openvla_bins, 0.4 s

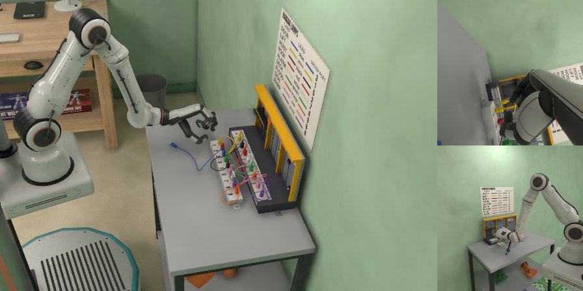R -27 -41 1824, 71 67 22, 62 -75 24, 10, tips 24 44 155, 25 89 156, 9 62 106, -14 57 94, -30 56 84. Base. Camera 2033, 4 -76 -65

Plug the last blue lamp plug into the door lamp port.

114 131 130 172 98 131 19 128 128 128 128 128 128 128 128 128 128 128 128 128 128 128 128 128 128
